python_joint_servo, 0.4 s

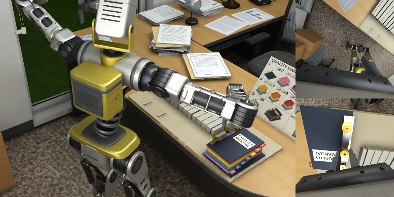R joints 30 84 -52 112 76 -72 -149, 332 -403 860, 0 0 -100, 3 100 0, 25. L joints -2 115 29 117 -55 99 -143, 309 331 1181, 0 0 -100, 0 -100 0, 110. Torso joints 443. Base. Camera -969 -779 1972, 69 42 -59, 54 -84 2
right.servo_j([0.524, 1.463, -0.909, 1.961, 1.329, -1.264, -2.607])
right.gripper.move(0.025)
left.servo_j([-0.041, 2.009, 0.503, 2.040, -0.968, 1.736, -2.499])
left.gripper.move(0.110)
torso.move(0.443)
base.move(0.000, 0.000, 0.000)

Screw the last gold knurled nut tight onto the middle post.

right.servo_j([0.509, 1.450, -0.921, 1.948, 1.310, -1.242, -2.604])
right.gripper.move(0.000)
